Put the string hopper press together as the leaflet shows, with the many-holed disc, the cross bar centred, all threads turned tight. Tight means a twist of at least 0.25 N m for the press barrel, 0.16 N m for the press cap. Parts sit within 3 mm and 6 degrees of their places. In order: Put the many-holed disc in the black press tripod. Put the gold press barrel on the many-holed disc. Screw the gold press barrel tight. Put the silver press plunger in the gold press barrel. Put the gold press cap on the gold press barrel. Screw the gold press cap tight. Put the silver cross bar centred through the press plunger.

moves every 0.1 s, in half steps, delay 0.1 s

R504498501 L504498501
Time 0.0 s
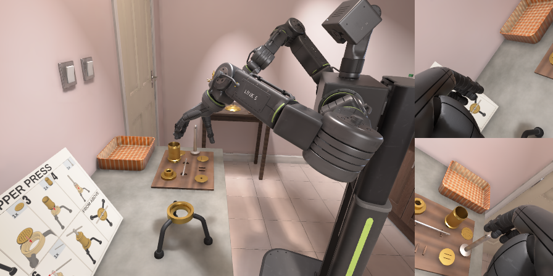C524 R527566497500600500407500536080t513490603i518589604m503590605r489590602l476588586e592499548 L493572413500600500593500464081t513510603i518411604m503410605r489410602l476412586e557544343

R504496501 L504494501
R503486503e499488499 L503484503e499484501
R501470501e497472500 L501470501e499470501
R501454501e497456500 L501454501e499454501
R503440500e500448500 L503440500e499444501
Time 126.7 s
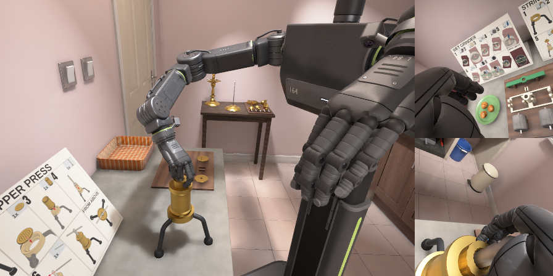C524 R484598396500600500579501438037t513514604i520564605m505565605r492534555l482533550e486530476 L534534304500600500590500543081t513510603i518411604m503410605r489410602l476412586e629505302

R503500503501558501500t500501500i500499500m500499500e499482537
R502500504501602501500t500506499i500496499m500496499r500500499
R502500504500618500500t501511498i500493499m500493499r500500497l501500498
R501498501497618500500t501513497i499493499m500493498
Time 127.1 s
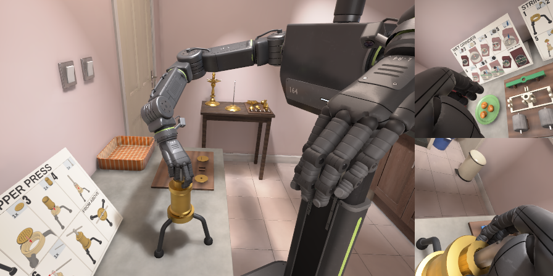C524 R483598397499600502557502418035t512516604i520563605m505564605r492534555l482533550e486529479 L534534304500600500590500543081t513510603i518411604m503410605r489410602l476412586e629505302

R504496501497612500500t502512498i499492499m500492498
R507496498496606499500r500500498l501500498e507502534
R507496498496606499500r500500498e517552532
R504498498496618502500t503512498r500500498l500500498
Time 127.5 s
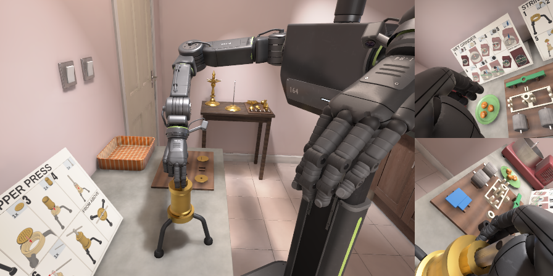C524 R484598396500600503496503400033t511517604i520562605m505563605r492534552l483533547e486523486 L534534304500600500590500543081t513510603i518411604m503410605r489410602l476412586e629505302

R500496500497632503500t503509499i499496499m500495499
R499496499497640506500t502502500i500499500m500499500r500500501l500500501e515578463
R499496499496630504500t500499500i500501500m500501500e507556442
R500496500496590504500t500498500i500501500m500501500
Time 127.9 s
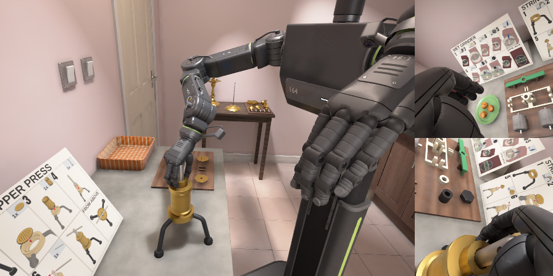C524 R484598396501600502424502435035t510516604i520563605m505564605r492534551l482533547e490538485 L534534304500600500590500543081t513510603i518411604m503410605r489410602l476412586e629505302

R500496500497534503500t500498500i500502500m500502500
R500498503500462503500t501498500i500503500m500503500e495478517
R502498504501408501500t501495500i500505500m500504500r500500501l500500501
R503498506500374500500t502495500r500500502
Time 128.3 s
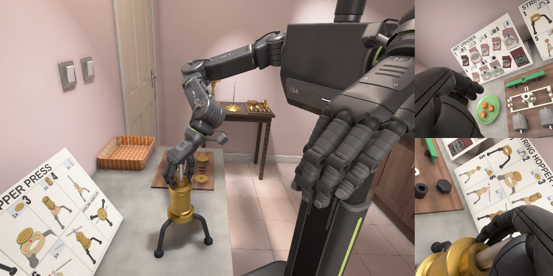C524 R484598396500600502427501432041t511513604i520566605m505567605r492534552l482533547e489537485 L534534304500600500590500543081t513510603i518411604m503410605r489410602l476412586e628505302

R503498506499364499500l500500501e484418526
R500496506497374497500t501499500r499500502l500500502
R494494503496388499500
R493492502496396499500r500500502e491472478
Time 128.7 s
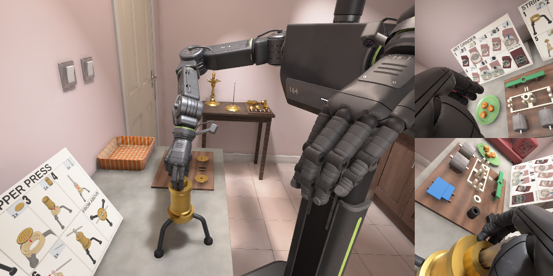C524 R485599397500600503492503400046t512509604i520569605m505569605r492534554l482533549e486524487 L534534305500600500590500543081t513510603i518411604m503410605r489410602l476412586e628505302

R493494499496394499500r500500501l500500501
R499494501494388497500t500503500i500498500m500498500
R501494501496378496500t500505500i500495500m500495500
R503496503496372496500t500505500
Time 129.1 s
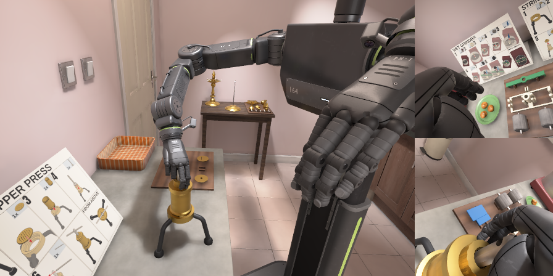C524 R483598397499600502545502411044t512511604i520568605m505568605r492534555l482533550e486526484 L534534304500600500590500543081t513510603i518411604m503410605r489410602l476412586e629505302

R503496500497402497500t500505500i500495500m500495500e498520428
R503496500497444497500t500504500i500495500m500501500
Rt500504500
Ri499499499m500498499
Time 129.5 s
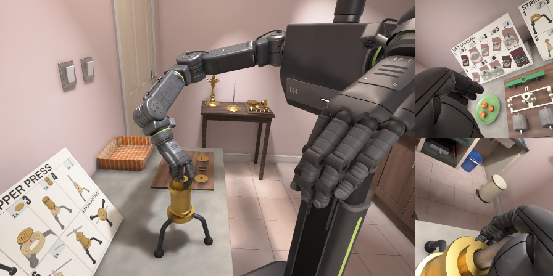C524 R484598396501600500583499444036t513514605i520562605m505565605r492534555l482533550e486531474 L534534304500600500590500543081t513510603i518411604m503410605r489410602l476412586e629505302

Rt500510498i499497499m500494499r500500498l500500498
Rt500514497i499495499m500492498l501500498
Rm500494499r500500497
R501500501501504501500t500513497i500493499m500493498l501501498
R503500500501540501500m500493499r500500498
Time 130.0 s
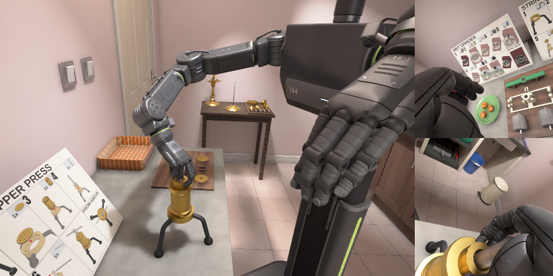C524 R484598397501600500583499445033t513517604i520562605m505563605r492534553l483533548e486531473 L534534304500600500590500543081t513510603i518411604m503410605r489410602l476412586e629505302

R503500500502584504500r500500498l500500498
R501500501500612503500r500500498l500500498e502470572
R501500501499620501500
R501500501497614500500r500500498l500500498
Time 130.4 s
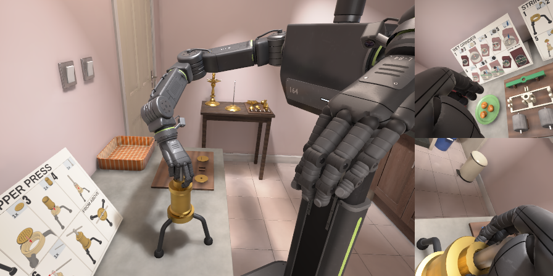C524 R484598396499600502558502419032t512516604i521561605m505562605r492534551l482533546e486529480 L534534304500600500590500543081t513510603i518411604m503410605r489410602l476412586e629505302

R504500501497608500500e503480532
R504500501497602500500e513530536
R503500500497610500500r500501498l500501499
R500500500496624502500t503513498i499495499
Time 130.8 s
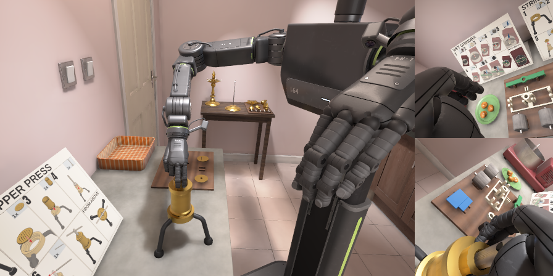C524 R484598396500600502498502400032t511516604i521561605m505562605r492534549l482533544e487525487 L534534304500600500590500543081t513510603i518411604m503410605r489410602l476412586e628505302

R497500500497636503500t502506499i499498499m500497499r500500499
R497498500496642504500t501500500i500501500m500499500r500499501l500499501e513574450
R497498500497616503500t500498500m500501500e505548442
R499498501499572504500t500498500i500501500m500501500
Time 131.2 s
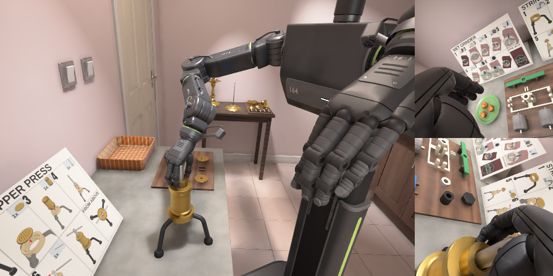C524 R484598396501600501432502427034t511516604i520562605m505563605r492534548l482534544e490538486 L534534304500600500590500543081t513510603i518411604m503410605r489410602l476412586e629505302

R500500503500504503500t500498500i500502500m500502500
R502500504501438501500t500497500i500504500m500503500
R502500507503390500500t501495500i500505500m500504500r500500502l501500501e491442549
R503500508501366499500t501497500i500505500r500501504l500500503
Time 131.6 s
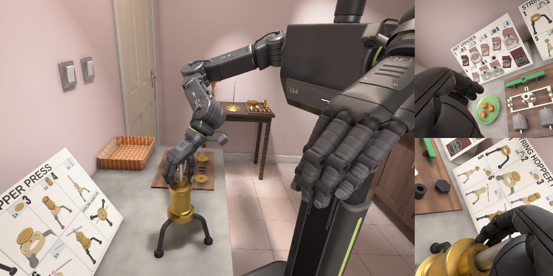C524 R484598395500600501421500439039t511513604i521564605m505565605r492533549l482533544e490539484 L534534304500600500590500543081t513510603i518411604m503410605r489410602l476412586e628505302

R502498507500368497500
R499494504497380497500t501500500r500500503
R496494502496392499500l500500501
R493494502497396500500r500500502l501500501
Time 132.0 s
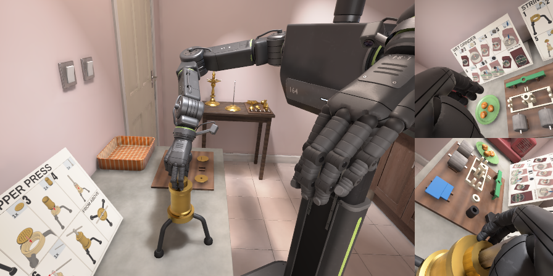C524 R485599397500600503483503401045t512510604i521568605m505568605r492534553l482533547e487527488 L534534305500600500590500543081t513510603i518411604m503410605r489410602l476412586e628505302

R494494500497392500500r500500502l501500503
R500494500497384497500t500505500i499495500m500496500
R503494500497374494500t500506500m500495500e498540428
R503496500497382494500i500495500m500495500
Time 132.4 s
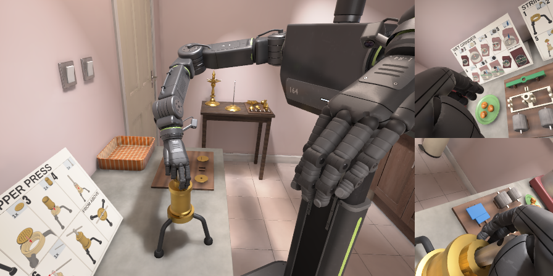C524 R483598397498600502552503414041t512512604i520566605m505566605r492534555l482533550e486528480 L534534304500600500590500543081t513510603i518411604m503410605r489410602l476412586e629505302

R503496500498418496500t500504500i500496500m500499500
R503498500499476499500t500503501i500501501m500501500
R503498503500546500500t500503500i499500500m500498499l500500499
R502500504500596503500t500509499i499498500m500495499r500500498l500500498e500474562
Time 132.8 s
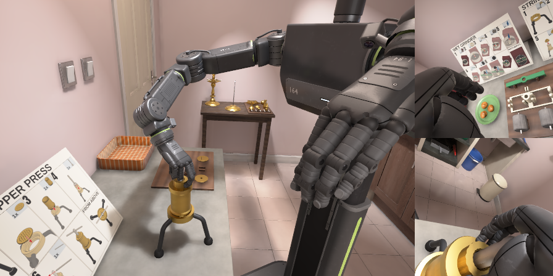C524 R484598396500600501581501441037t513515605i520564605m505565605r492534555l482533550e486530475 L534534304500600500590500543081t513510603i518411604m503410605r489410602l476412586e629505302

R503500506499616501500t501510498i500496499
R503498503499620501500t502511498i500495499m500495499r500500497l501500498
R504498501497612500500t503511498i500494499m500494499l501500498e499454534
R508496500496604499500t503510498r500500498e506496532
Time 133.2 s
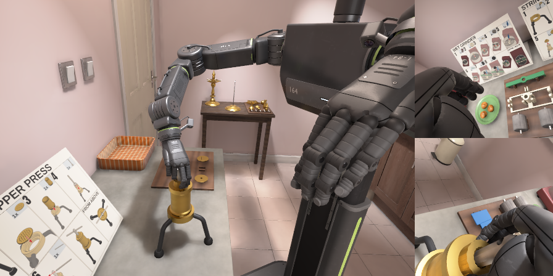C524 R483599397498600503537503407033t511518604i520564605m505564605r492534553l482533548e486525483 L534534305500600500590500543081t513510603i518411604m503410605r489410602l476412586e629505302

R508496500496600499500t503512498i499492499m500491498r500500498l500500498e514542535
R506498500496612502500r500500498l500500498
R503496500494626503500t504510498i499495499m500493498
R501496499496640504500t502504500i500498500m500498500r500500501l500500501
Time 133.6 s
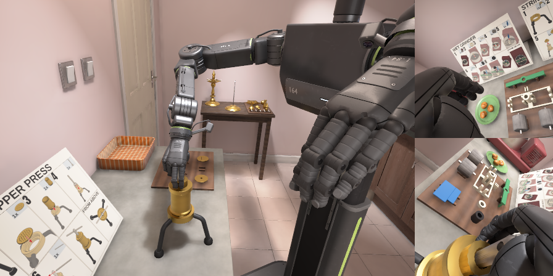C524 R484599396501600503478503402032t509518604i520563605m505563605r492533551l483533546e487528488 L533534304500600500590500543081t513510603i518411604m503410605r489410602l476412586e629505302

R500496497495640506500t500499500i500501500m500501500e513574447
R500496497496604504500t500498500i500501500m500501500
R501496499496554504500t501498500i500502500m500502500
R500498500499482501500t501498500i500503500m500502500
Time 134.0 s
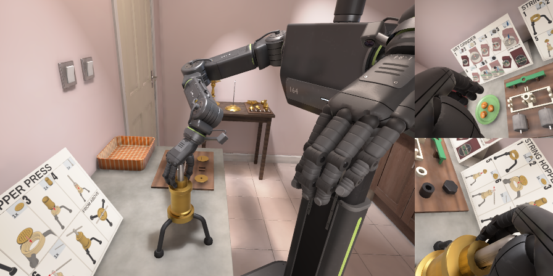C524 R484598396501600501418501443036t509516604i520564605m505565605r492533552l482533547e490540483 L534534304500600500590500543081t513510603i518411604m503410605r489410602l476412586e629505302

R502498504500422500500t501495500i500505500m500504500
R502500507501380499500t502495500i500503500r500500502l500500501e489438550
R502498507500364500500t502496500
R500496506499370499500t502499500l500500501
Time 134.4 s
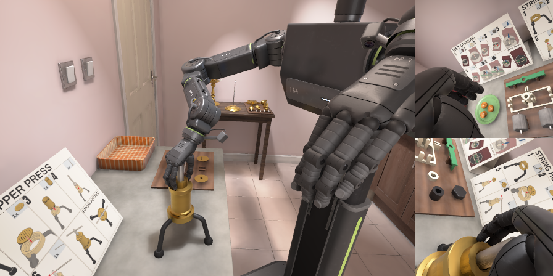C524 R484599396500600502437502423044t510511604i520568605m505568605r492533552l482533547e490537487 L534534304500600500590500543081t513510603i518411604m503410605r489410602l476412586e628505302

R497494503496384499500r499500502l500500501e478414483
R494494500496394499500l500500501
R493494499496396499500l500500501
R494494500497392497500t500501500i500499500l500500502
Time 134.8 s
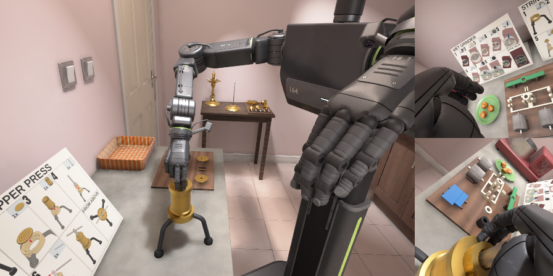C524 R484599397499600503510503401046t512510604i520568605m505569605r491533555l482533549e486523485 L534534304500600500590500543081t513510603i518411604m503410605r489410602l476412586e628505302

R501494501497382497500t500505500i500495500m500495500
R503494503496370496500
R503494503496390496500t500505500i500495500m500495500
R503496500498432496500t500504500i500495500m500495500
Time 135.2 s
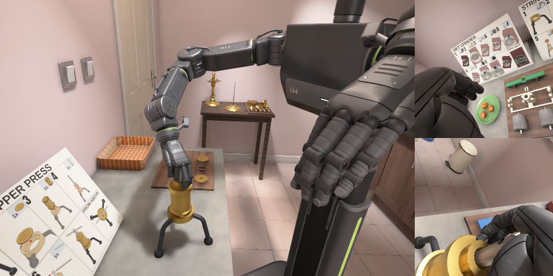C524 R484598397499600501571502429038t512514604i520564605m505565605r491533555l482533550e486530476 L534534305500600500590500543081t513510603i518411604m503410605r489410602l476412586e629505302

Rt500504500m500501500
Ri500499500m500499500l500500499
Rt500510499i499498500m500497499r500501498l500500498
Rt500515497i499495499m500493498r500500497l501500498
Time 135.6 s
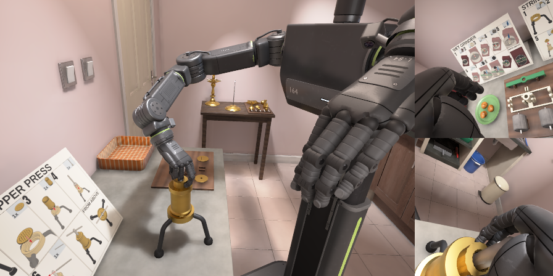C524 R484598396500600501583500445036t513514605i520562605m505564605r491533555l482533550e486531473 L534534304500600500590500543081t513510603i518411604m503410605r489410602l476412586e629505302

Rt500514497m500494498l501500498
Rt499515497i500493499m500492498r500500498l501501498
R503500503499528501500t499514497r500500498e499494521
R503500503499572501500r500500498l500500498
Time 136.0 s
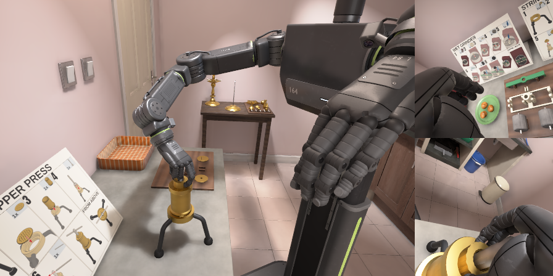C524 R484598396500600501583501444033t513516605i520561605m505562605r491534552l482534547e486531473 L534534304500600500590500543081t513510603i518411604m503410605r489410602l476412586e629505302

R501500501497606503500t499512498i499495499m500494499r500500498l500500498e502472575
R500500503499618501500r500500498
R500500503497616500500t501514498i499495499r500501498l500500498
R501500501496608499500t502514497i499494499m499493498r500501498l500501498e501470534
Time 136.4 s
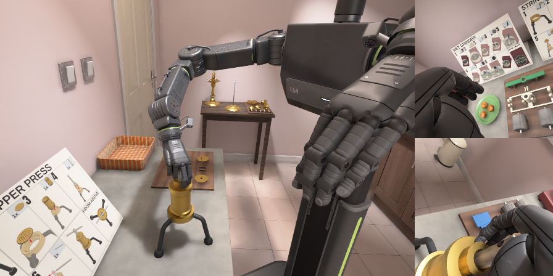C524 R484598396498600502540502408033t512516604i521561605m506563605r492533550l482534545e486527482 L534534305500600500590500543081t513510603i518411604m503410605r489410602l476412586e629505302

R504500501496602499500i499493499m499492498e510514536
R503502500496606499500r500501499
R500502500497620500500
R497500500497634503500t502508499i499496499m500495499
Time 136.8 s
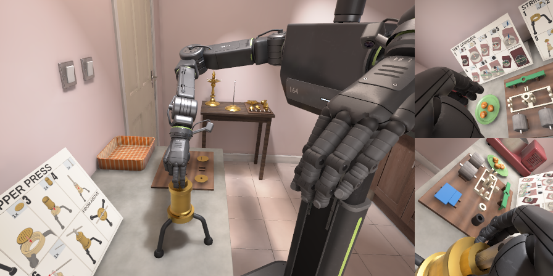C524 R484598396501600502480502402032t511517604i520560605m505563605r492535548l482535543e487527488 L534534304500600500590500543081t513510603i518411604m503410605r489410602l476412586e628505302

R497498500496642504500t501501500i500499500m500499500
R497498500496628504500t500499500i500501500m500501500r500499500
R497498503497586503500t500498500i500501500m500501500
R499500504500526503500t500498500i500502500m500502500
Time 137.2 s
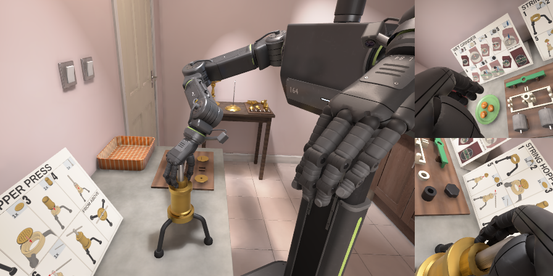C524 R484598396501600499419500442035t511516604i521562605m505564606r492534548l482535543e490540485 L534534304500600500590500543081t513510603i518411604m503410605r489410602l476412586e629505302

R500500506503456503500t500497500i500503500m500502500e495476523
R502500504501402501500t501495500i500506500m500505500r500500502l500499502
R502500507501372501500m500503500r500501504l501498503
R502498507500374500500t501497500i499504500r500500504l500499505e483424528
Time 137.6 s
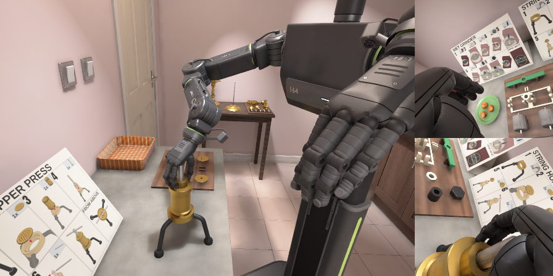C524 R484599396500600501436501424042t511512604i521566605m505568605r492534549l482534544e490539486 L534534304500600500590500543081t513510603i518411604m503410605r489410602l476412586e628505302

R499494504497404500500t501499500
R496492502497436500500r500500502l500500503
R496494502497456500500r500500502e490462491
R499498501499464499500e489462485
